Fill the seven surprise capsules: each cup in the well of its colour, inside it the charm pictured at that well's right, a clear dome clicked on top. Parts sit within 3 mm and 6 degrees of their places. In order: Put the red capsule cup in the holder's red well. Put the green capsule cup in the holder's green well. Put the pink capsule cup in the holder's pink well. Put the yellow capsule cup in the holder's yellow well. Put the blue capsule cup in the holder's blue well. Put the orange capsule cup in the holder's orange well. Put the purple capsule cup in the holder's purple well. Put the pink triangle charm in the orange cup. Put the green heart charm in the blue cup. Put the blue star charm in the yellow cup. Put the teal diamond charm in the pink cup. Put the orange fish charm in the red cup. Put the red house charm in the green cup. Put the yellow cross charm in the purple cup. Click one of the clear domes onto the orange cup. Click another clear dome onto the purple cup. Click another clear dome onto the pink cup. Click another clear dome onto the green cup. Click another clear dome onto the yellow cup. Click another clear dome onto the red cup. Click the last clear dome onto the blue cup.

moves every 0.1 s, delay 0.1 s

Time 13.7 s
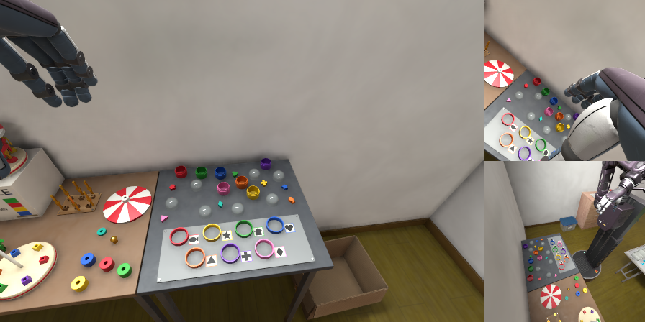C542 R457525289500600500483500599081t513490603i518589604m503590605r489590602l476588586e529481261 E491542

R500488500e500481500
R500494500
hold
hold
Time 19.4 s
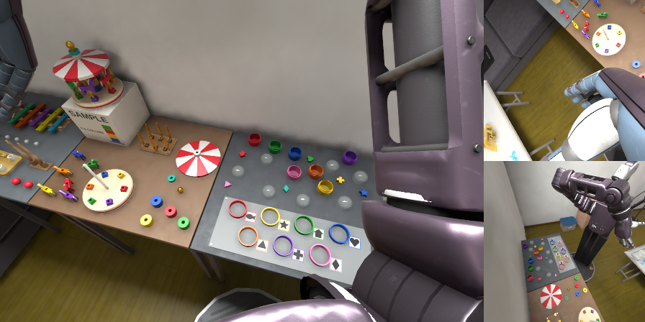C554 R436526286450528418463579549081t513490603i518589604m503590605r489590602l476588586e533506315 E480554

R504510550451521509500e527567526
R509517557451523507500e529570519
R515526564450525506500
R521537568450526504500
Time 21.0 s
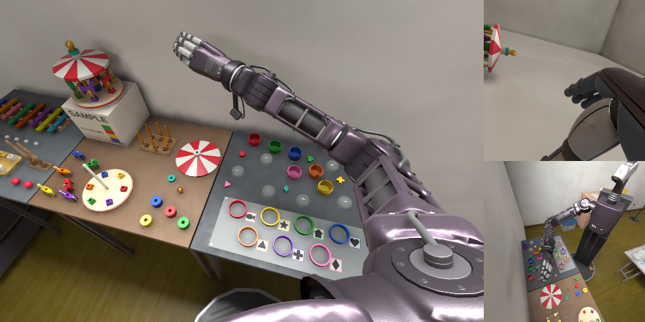C554 R474577383467532589418443491081t513490603i518589604m503590605r489590602l476588586e562590310 E480554

R533565512452524511500e483527484
R532565504460521501500e485521486
R530561497466518496500e487516489
R528557490469515494500e489514490
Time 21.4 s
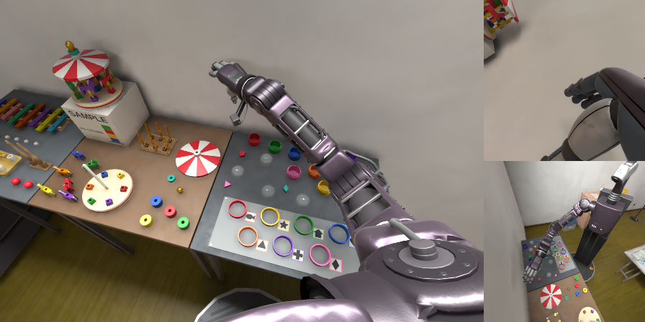C554 R488604387480580556439445557081t513490603i518589604m503590605r489590602l476588586e556601304 E480554

R525552485473513494500e491512491
R522545483476511495500e493510492
R518537482479509495500e493508493
R515530482482507496500e494507495
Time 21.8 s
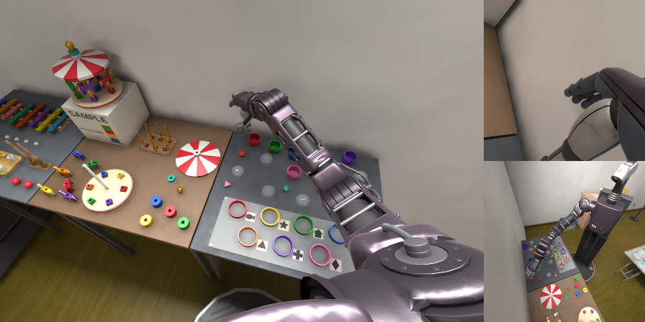C554 R499626382494597524449476583081t513490603i518589604m503590605r489590602l476588586e552606300 E480554

R511523484485505497500e496505496
R509516488489504498500e497504497
R505511491493503498500
R502505495496501499500
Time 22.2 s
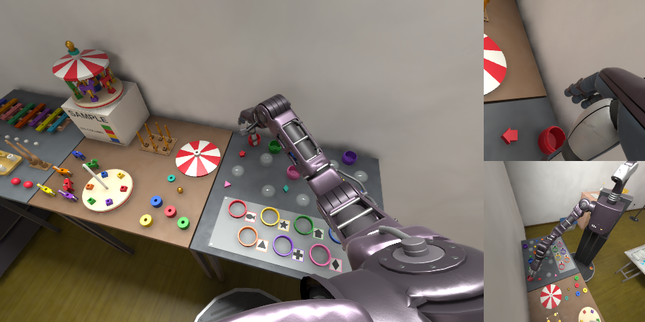C554 R504636375499600503456497590081t513490603i518589604m503590605r489590602l476588586e551608298 E480554

hold
R500499499500500500500
hold
R499499499
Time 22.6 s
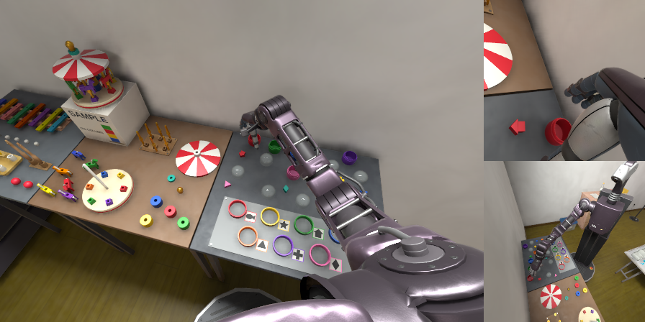C554 R505638374500600499456500590081t513490603i518589604m503590605r489590602l476588586e550608298 E480554

hold
Rr500499500
Ri501500500m501500500r500483501l501493503
Ri502500500r501456489l503469505
Rm502500500r502447464l506449488
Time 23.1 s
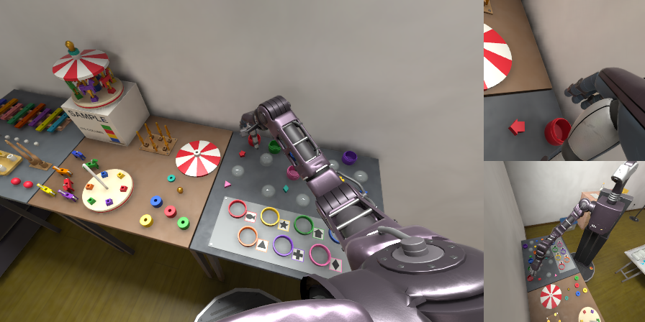C554 R505637374500600500457500590081t513490603i518589604m504590605r489585603l477586587e550608298 E480554

Rr502465456l505455464
Rr501488467l505478461
Rl501497477
Rr500500496l500501493
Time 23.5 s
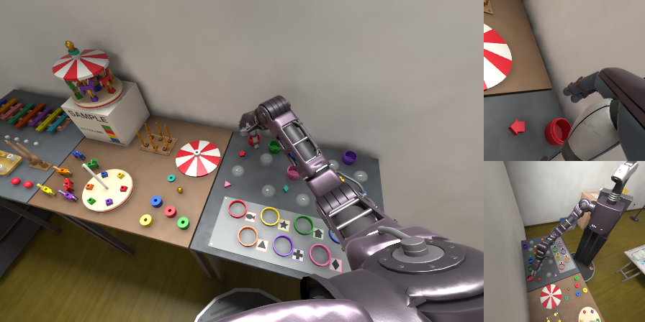C554 R505637374500600500457500590081t513490603i520589604m505590605r492533560l483532558e550608298 E480554

R500501501t500505501i500493501m500494500r500500498l500500497
R503506509t500510501i500492501m500489500
R506513519t500508501i500493501m500495500l500500499
R509520529t500505500i500496500m500495500
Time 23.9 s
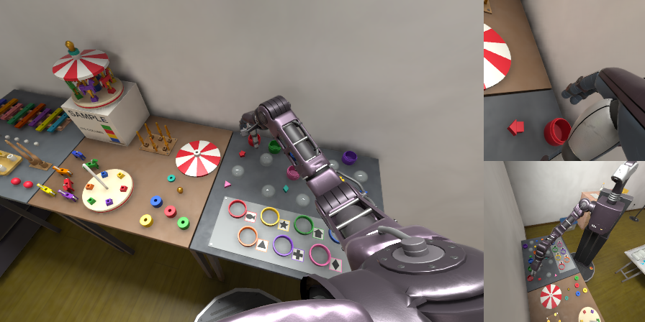C554 R505638375500600500457500590076t513494604i520583605m505584605r492533556l482532550e550608299 E480554

R510523534t500509501i500495500m500496500r500501499l500500499
R509522533t500501500i500499500m500498500r500501500l500501500
R508518527
R505510515
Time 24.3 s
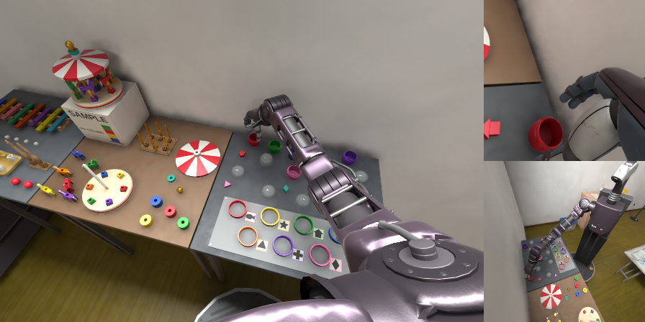C554 R509647387500600499457500590063t513503605i520578605m505579605r492534555l482533550e545603305 E480554

R502503505501500499500
Rl500499500
hold
hold
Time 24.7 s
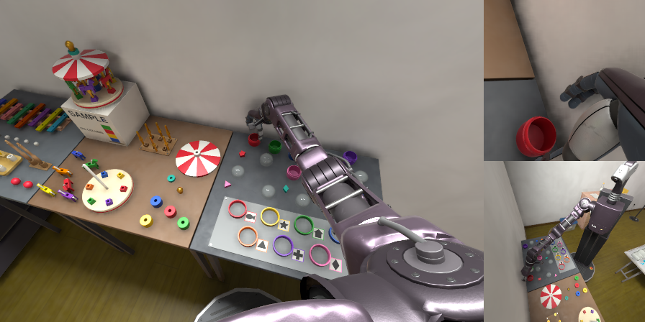C554 R510650392500600500456500590067t513500605i520579606m505579605r492534556l482533550e542600308 E480554

hold
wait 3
R499513500t500505500i500496500m500495500
R499527500
R498532500t500505500i500496500m500495500
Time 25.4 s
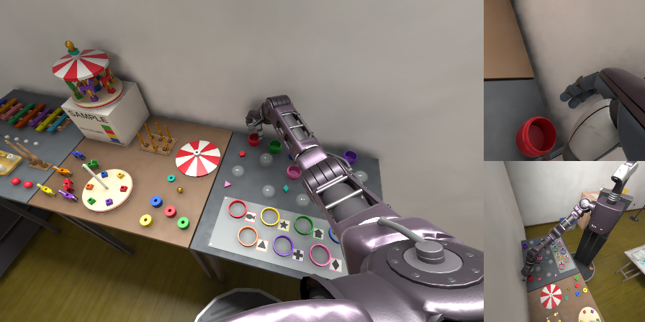C554 R510651392500600500457500590065t513501605i520578606m505578605r492534556l482532550e542600308 E480554

R499525499t500504500i500496500m500495500
R499514499t500504500i500496500m500495500
Rt500504500i500496500m500495500
Rt500504500i500496500m500495500
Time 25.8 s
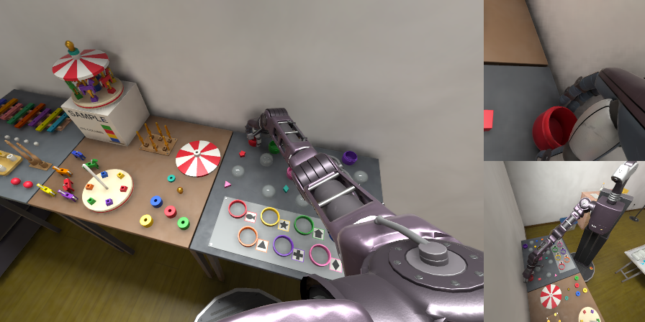C554 R510661392500600500456500590053t513507605i520573606m505571605r492534556l482532550e537599310 E480554

Rt500504500i500496500m500495500
Rt500504500i500496500m500495500
Rt500499500i500495500m500499500
Ri500495500
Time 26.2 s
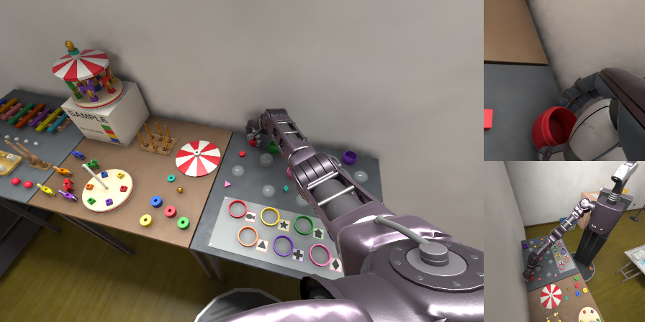C554 R510661392500600500456500590044t513510605i520568606m505566606r492534556l482532550e537598310 E480554

Ri500495500
Ri500499500
Rt500507499i500498499m500497499r500500499
Rt500514499i500496499m500494499r500500497l501500498
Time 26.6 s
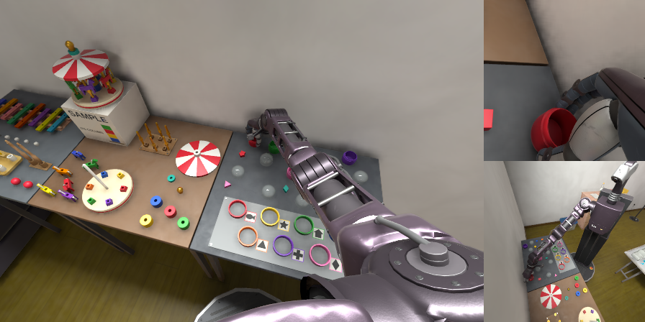C554 R510661392500600500456500590044t513508605i520564606m505566605r492534556l482532550e537598310 E480554

Rt501517498i500493499m500492498
Rt501515498l501501498
R499492498t501515498i499491499m500491498r500500498l501500498
R499481496r500500498l501500498
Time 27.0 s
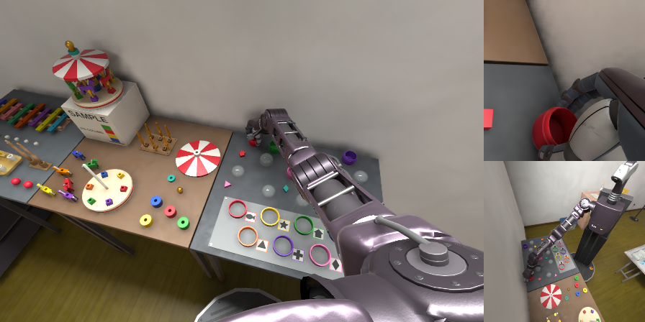C554 R510661392500600500457500590040t513512604i520564605m505565605r492534553l482533548e537598310 E480554

R497474486501499501500r500500498l500500498
R494475471500497501500t501516498r500500498l500500498
R490483456500496500500
R488491448500496500500r500500498l500501498
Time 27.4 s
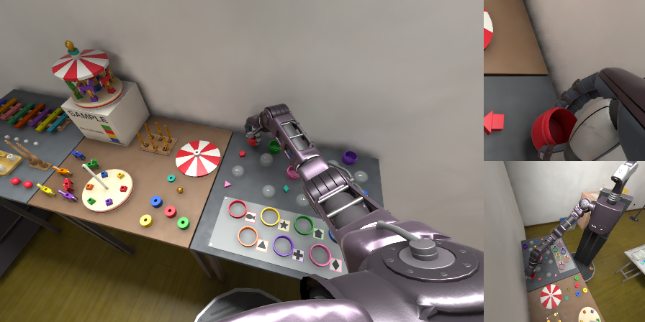C554 R509653385500600500455499589040t513511605i520563605m505565605r492534550l482533545e544604304 E480554

R487497444500496500500
R487499444499496500500
R487500443499496500500r500501498l500501499
R487500443500496500500
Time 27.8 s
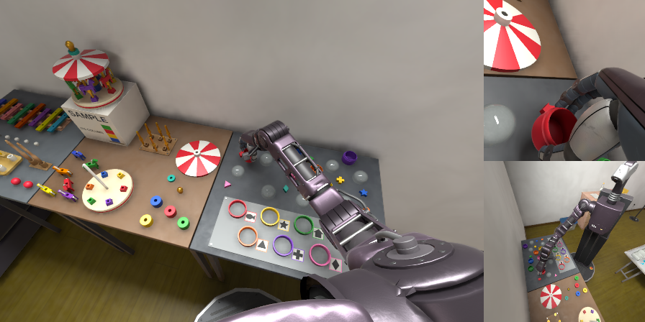C554 R504651364500600501450499587040t513511605i520563605m505565605r492534549l482534544e552613291 E480554

R487501443500496500500
R487501444499496500500
R486501445499496500500
R487501447499496500500t502516497r499501500
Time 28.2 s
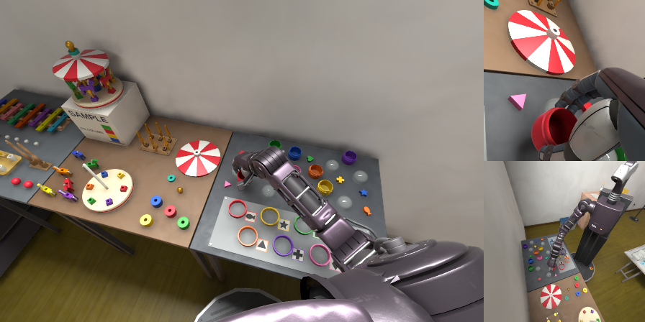C554 R499651342500600501446499584040t513511605i520563605m505565605r492535547l482535543e557619277 E480554

R488503452500496500500
R490506459
R493506471499498500500
R496504485499499500500
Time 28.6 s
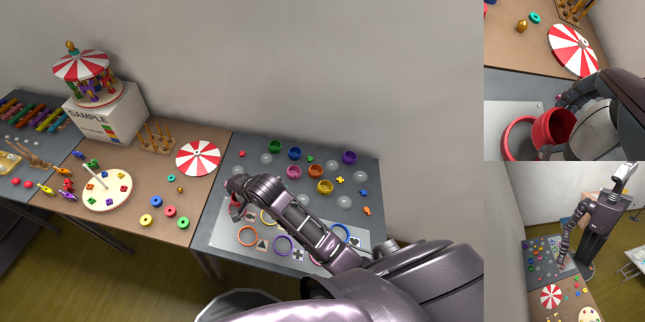C554 R495653325500600501442499582040t514511604i520563605m505565605r491536547l482535543e559622265 E480554

hold
hold
hold
hold
hold
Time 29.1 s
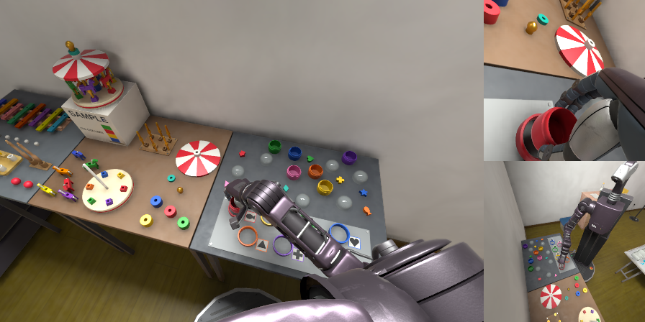C554 R495653323500600500442500581040t514511604i520563605m505565605r491536547l482535543e560622262 E480554

R499500501
hold
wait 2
R499508500
R499516500
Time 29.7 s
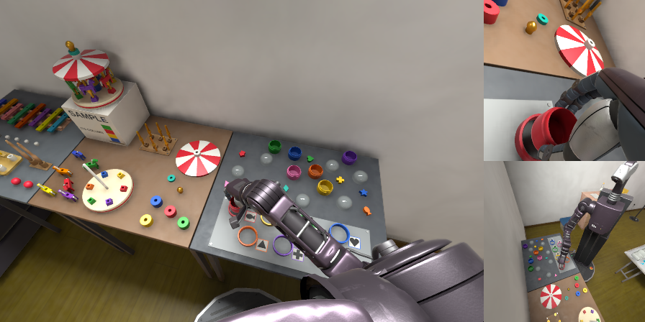C554 R495654323500600500442500581040t514511604i520563605m505565605r491536547l482535543e560622262 E480554

R499519499
R499515499
hold
R499503500
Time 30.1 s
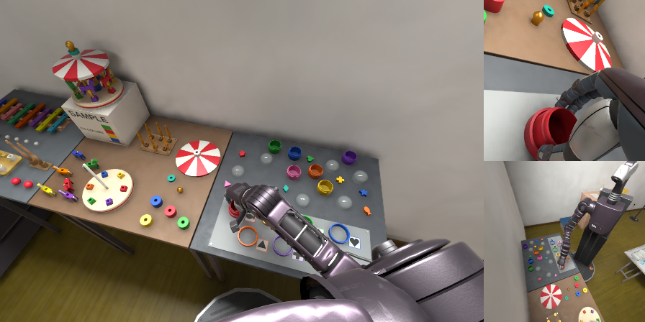C554 R495660323500600500442500581040t514511604i520563605m505565605r491536547l482535543e559622261 E480554

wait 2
R500499500t500512499i499494499m500494499
Rt500504500i500498500m500498500
R499499500t500499500i500501500m500501500
R499499500t500497500i500503500m500503500
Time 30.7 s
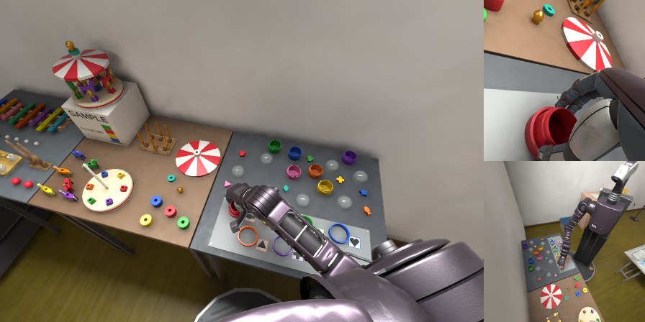C554 R495660323500600500442500581041t513510604i520563606m505565605r491536547l482535543e559622261 E480554

Rt500495500i500505500m500505500
Rt500491500i500512500m500510500r500500501l500500501
Rt499495500i500509500m500508500r500498505l500499505
Rt499498500m500504500r500499504l500499504
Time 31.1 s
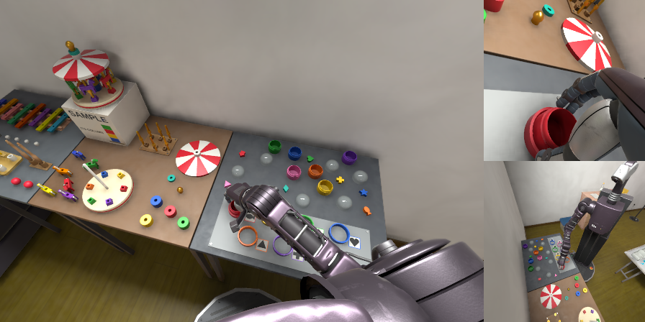C554 R495660323500600500442500581053t513505604i520570606m505571606r491536548l482535543e559622261 E480554

Rt499501500l500499502
R499493500t500497500i500504500m500504500r500500502l500500501
R500481501l501500501
R505472509
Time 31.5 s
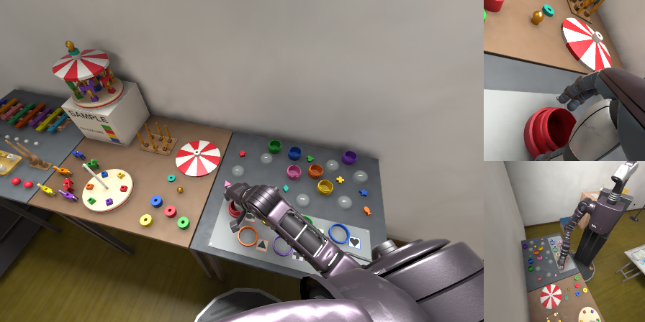C554 R495659323500600500442500581061t513502604i520576606m505576606r491534552l481533547e559622261 E480554

R512471521r500500502l501500501
R519478534l500500501
R523487543l500500501
R526495547r500500501l500500501
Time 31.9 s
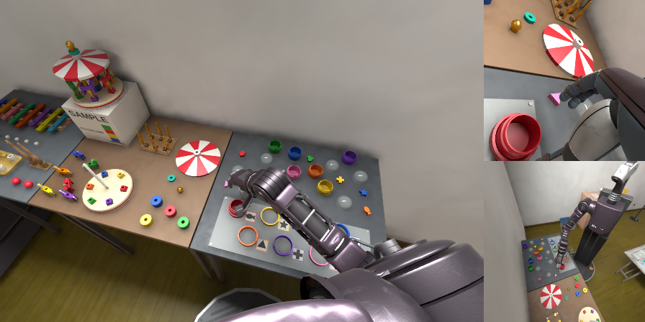C554 R499649330500600500442500581067t513499604i520579606m506579605r491534554l482533549e562620268 E480554

R527498548
R528499548
R528499549
R527500549
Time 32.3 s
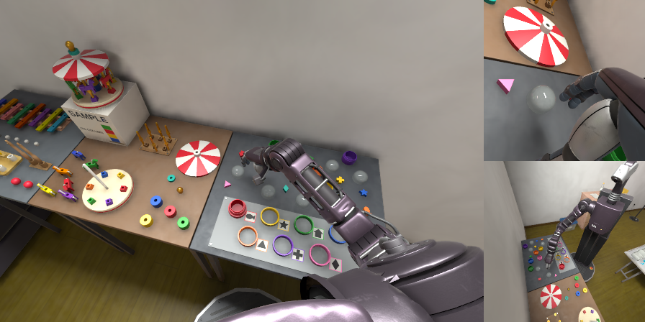C554 R510648349500600500442500581067t513499604i520579606m506579605r491534555l482533549e565614280 E480554

R527500549
R527500547
R526500546
R524502542
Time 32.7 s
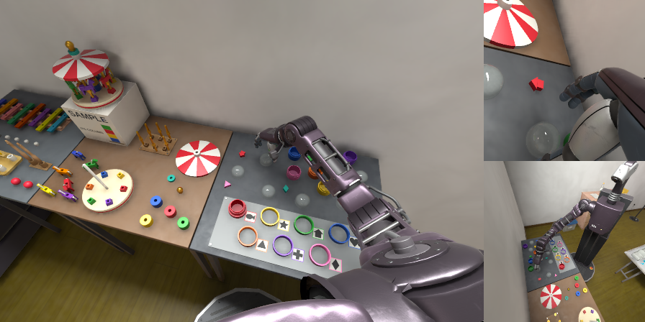C554 R520648368500600500442500581067t513499604i520579606m506579605r491534555l482533549e565608291 E480554

R520505535
R513505523
R506503511
R501500502
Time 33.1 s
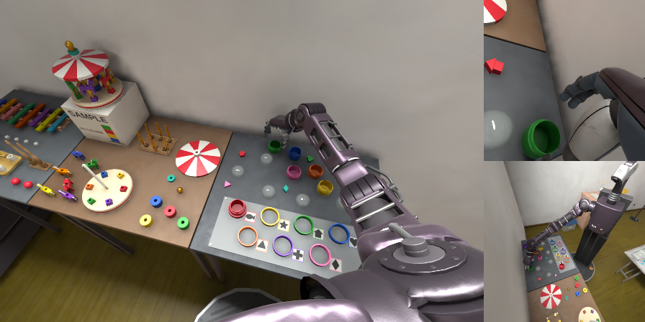C554 R528650382499600500442500581067t513499604i520579606m506579605r491534555l482533549e561602301 E480554

hold
hold
hold
hold
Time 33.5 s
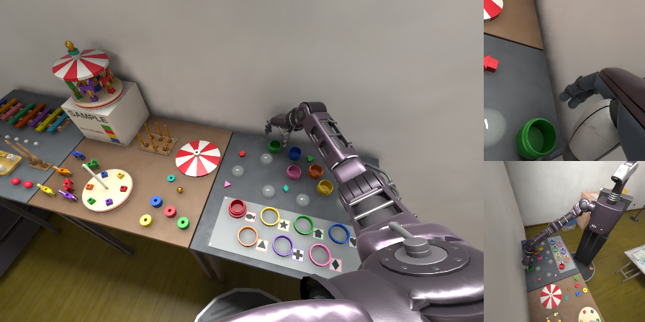C554 R529650383500600500442500581067t513499604i520579606m506579605r491534555l482533549e561602301 E480554

hold
hold
R500499498
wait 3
R499514501t500505500i499496500m500495500l501499501
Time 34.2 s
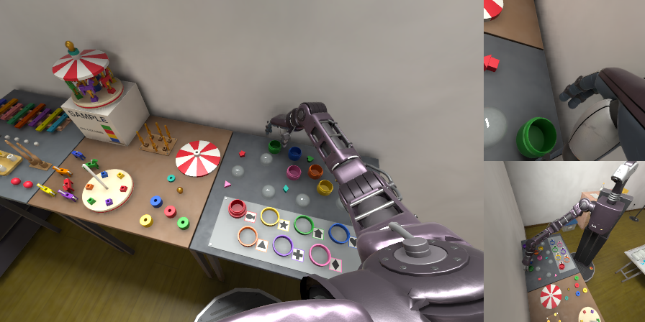C554 R529650383500600500442500581067t513499604i520579606m506579605r491534555l482533549e561602301 E480554

R500528502
R500532501t500505500m500495500
R499525500t500505500i500497500m500495500
R499514499t500505500i500497500m500495500
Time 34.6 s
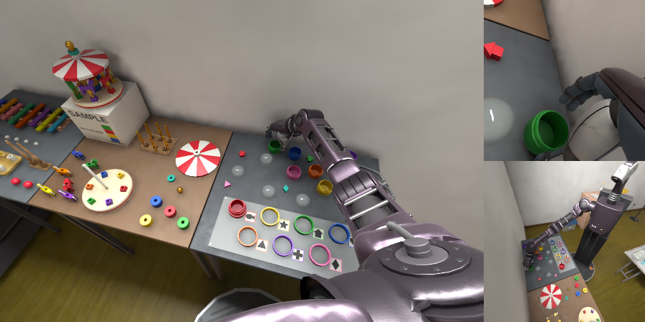C554 R529658383500600500442500581058t513504604i520575606m505574605r491534555l482532550e557603302 E480554

Rt500505500i500497500m500495500
Rt500505500i500497500m500495500
Rt500504500i500497500m500495500
Rt500504500i500496500m500495500
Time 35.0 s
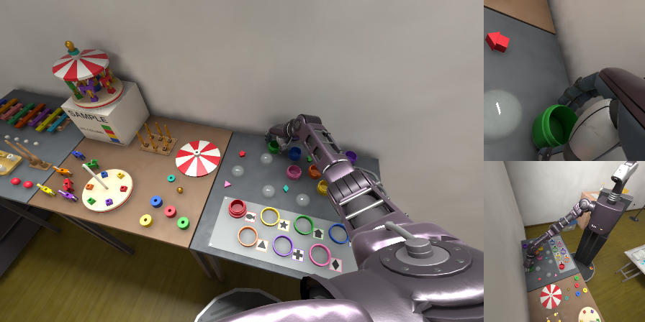C554 R529662384500600500442500581048t513510604i519571606m505568606r491534555l482532550e555603302 E480554

Rt500499500i500496500m500499500
Ri500496500
Ri500495500
Ri500495500
Ri500494500
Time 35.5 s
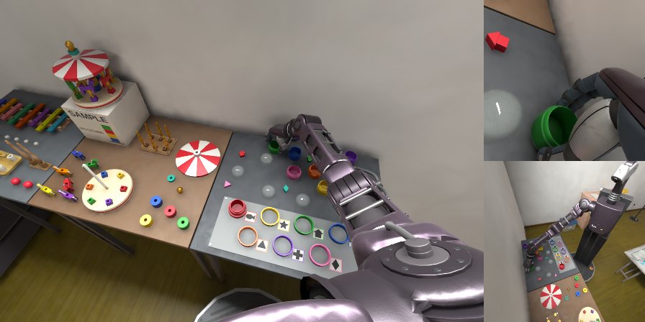C554 R529662384500600500442500581044t513509605i520565606m505566606r491534555l482532550e556603302 E480554

Rt500505500i500498499m500498499
Rt500512499i500497499m500495499r500500498l500500498
Rt501518498i500495499m500493498
R500492499i499493499m500493498r500500498l501500498
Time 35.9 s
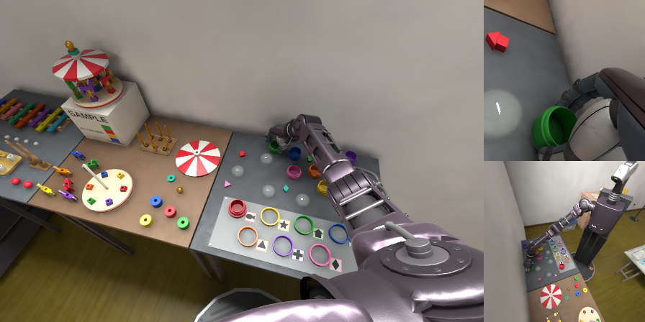C554 R529662383500600500442500581042t513510604i520564605m505565605r491534554l482532549e556603302 E480554

R500478498t501516498i499491499m500491498r500500498l501501498
R502469488r500500498
R505469472t501513499i499492499m500492499r500500498l500500498
R508477455t501512499i499493499m500494499r500500498l500500498
